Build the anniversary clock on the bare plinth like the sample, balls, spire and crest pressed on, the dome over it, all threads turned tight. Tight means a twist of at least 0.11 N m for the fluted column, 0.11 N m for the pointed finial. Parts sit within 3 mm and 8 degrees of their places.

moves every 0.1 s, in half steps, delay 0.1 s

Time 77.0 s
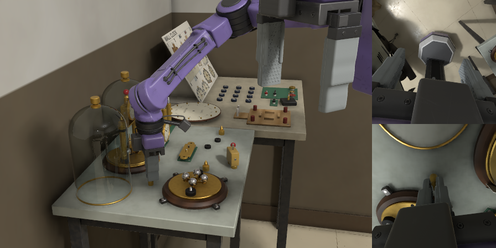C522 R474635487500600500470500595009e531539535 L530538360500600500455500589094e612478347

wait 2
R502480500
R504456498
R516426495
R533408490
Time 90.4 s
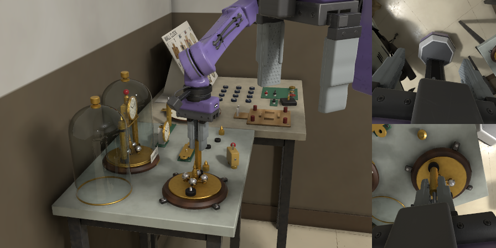C522 R504614489501600500589500454015e549532555 L530538361500600500455500589094e612478347

hold
hold
hold
R500504500500546500500
R500504498500590500500
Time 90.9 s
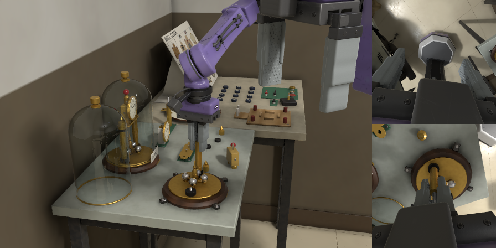C522 R504615489501600500589500454015e549532554 L530538360500600500455500589094e612478347

R500504498500630500500
R500504498500644500500
R500504498500650500500
R498504500500652500500
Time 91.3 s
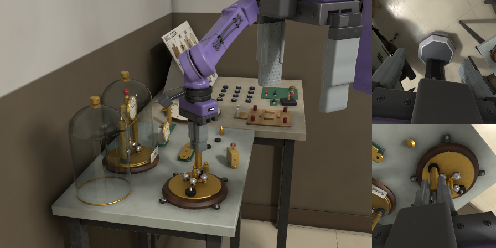C522 R504615489501600500562500422015e549532554 L530538361500600500455500589094e612478347

R498504500500654500500
R498504500500654500500
R498504500500654500500
R498504500500654500500
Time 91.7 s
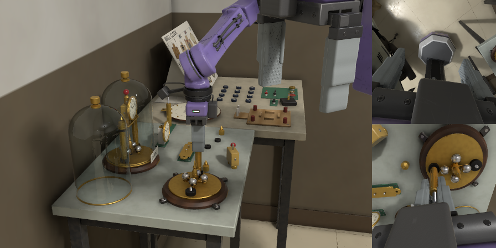C522 R504615489500600499478500402015e549532554 L530538360500600500455500589094e612478347

R498504500500654500500
R498504500500654500500
R498504500500654500500
R498504500500654500500
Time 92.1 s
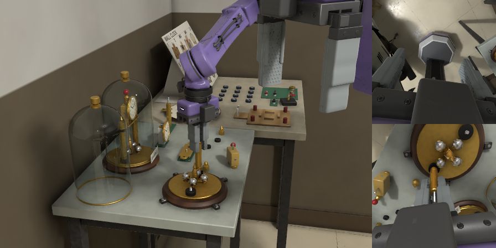C522 R504615489500600500415500447015e549532554 L530538360500600500455500589094e612478347

R498504500500654500500
R500504500500654500500
R500504500500654500500e502504500
R500502500500654500500
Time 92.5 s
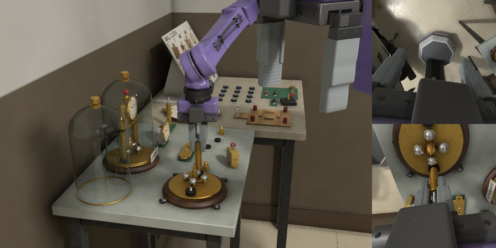C522 R504615489500600500403500524015e548531554 L530538360500600500455500589094e612478347

R500502502500654500500
R500502502500654500500
R500502500500654502500
R500502500500654500500
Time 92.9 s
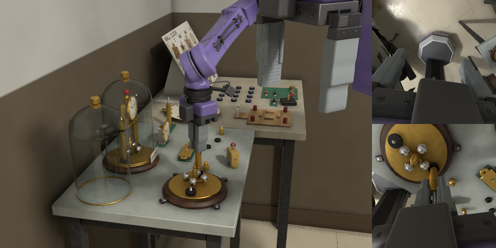C522 R504615489500600500450500586015e549532554 L530538360500600500455500589094e612479347

R500502500500652500500
R500502500500652500500
R500502500500652500500
R500502500500654500500
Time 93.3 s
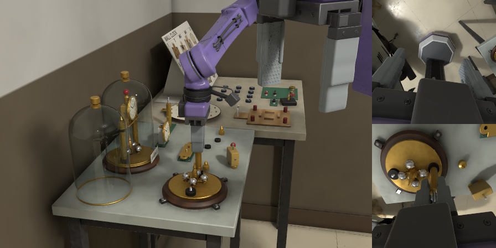C522 R504615489500600501526499596015e548532554 L530538361500600500455500589094e612479347

R500502500500654500500
R500502500500648500500
R500502500500610500500
R500502500500566500500
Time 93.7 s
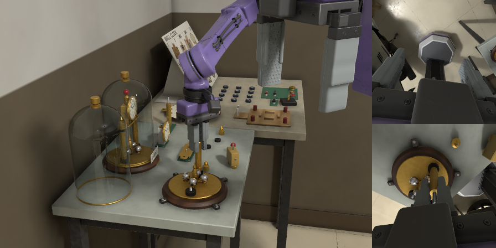C522 R504615489500600501587499549015e548531554 L530538361500600500455500589094e612479347

hold
hold
hold
hold
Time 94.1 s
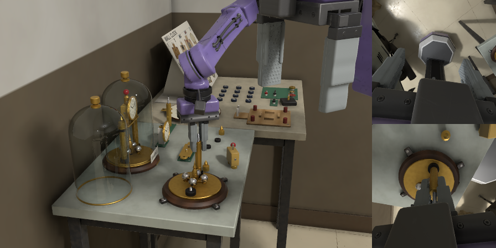C522 R504615489501600500597499523015e548531554 L530538361500600500455500589094e612479347

R500502500500500500510
hold
hold
hold
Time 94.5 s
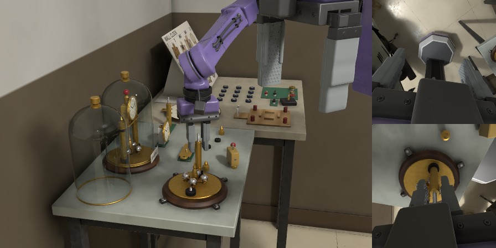C522 R504616489501600500598499522025e548531554 L530538361500600500455500589094e612479347

R502500500500494500500
R502500500500456500500
R500500500500412500500
R500500500500372500500
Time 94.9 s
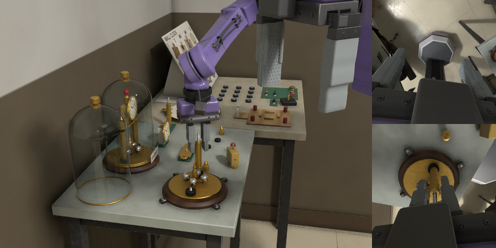C522 R504616489501600501597499526025e548531554 L530538360500600500455500589094e612479347

R500500498500354500500
R500500498500348500500
R500500500500346500500
R500500500500344500500
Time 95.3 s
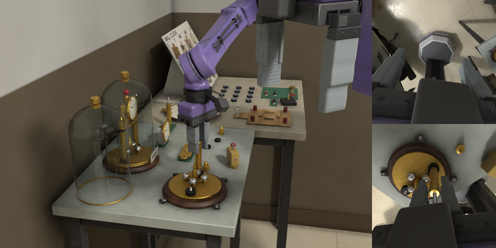C522 R504616489500600501558499582025e548531554 L530538360500600500455500589094e612479347

R500500500500344500500
R500500500500344500500
R500498500500344500500
R500498500500344500500
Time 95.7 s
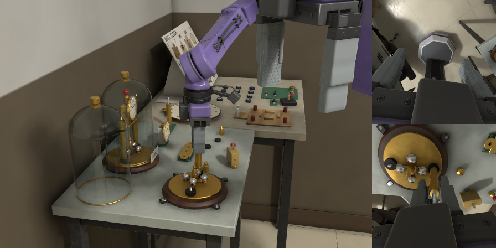C522 R504616489500600501490499600025e548531554 L530538361500600500455500589094e612479347

R500498498500344500500
R500500498500344500500
R500500500500344500500
R500500500500344500500
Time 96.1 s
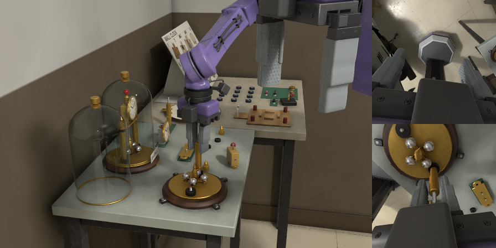C522 R504616489499600500415500553025e548531554 L530538361500600500455500589094e612479347

R500500500500344500500
R502500500500346500500
R502500500500346500500
R502500500500344500500
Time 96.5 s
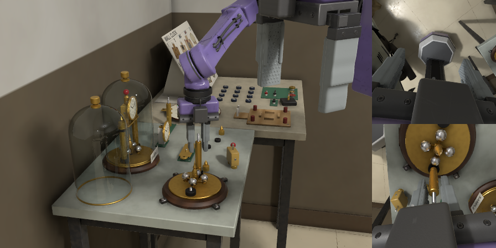C522 R504616489500600499403500474025e548531554 L530538361500600500455500589094e612479347

R500500500500344500500
R500500500500344500500
R500500500500344500500
R500500500500344500500
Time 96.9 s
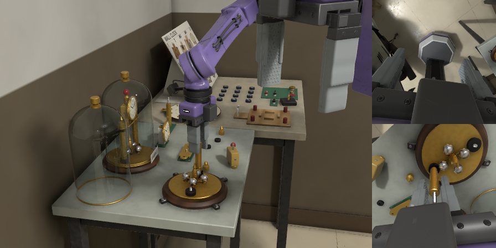C522 R504616489501600500452500412025e548531554 L530538361500600500455500589094e612479347

R500500500500344500500
R500500500498344500500
R500500500498344500500
R500498500500344500500
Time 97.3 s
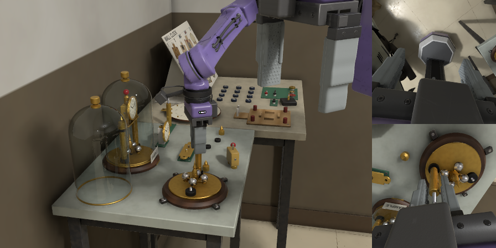C522 R504616489501600500531500405025e548531554 L530538361500600500455500589094e612479347

R500498500500352500500
R500498500500390500500
R500500500500434500500
hold
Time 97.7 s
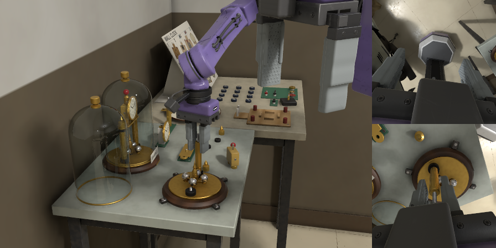C522 R504616489501600500589500454025e548531554 L530538361500600500455500589094e612479347

R500500500500492500475
R500500500500498500500
hold
R500500500
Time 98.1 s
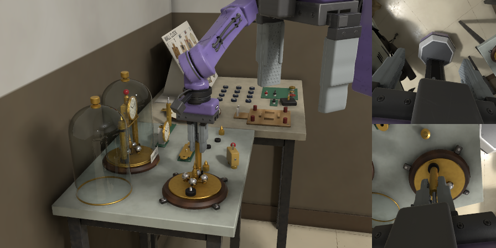C522 R504616489501600500594499465015e548531554 L530538361500600500455500589094e612479347

R500500500500508500500
R500500500500546500500
R500500500500590500500e504506504
R500500500500628500500
R500500500500646500500
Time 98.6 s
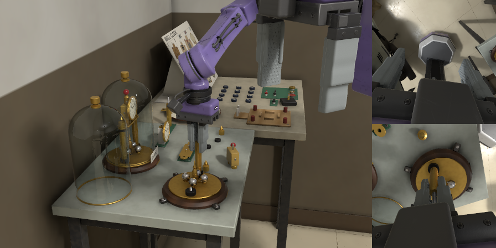C522 R504616489501600500586499450015e548531554 L530538361500600500455500589094e612479347

R500500500500652500500
R500500500500654500500
R500500500500654500500
R500500500500656500500
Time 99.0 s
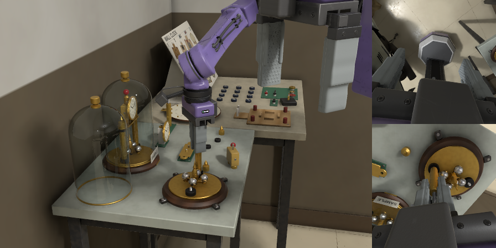C522 R504616489501600500527500404015e548531554 L530538361500600500455500589094e613479348

R500500500500656500500
R500500500500656500500
R500500500500656500500
R500500500500656500500
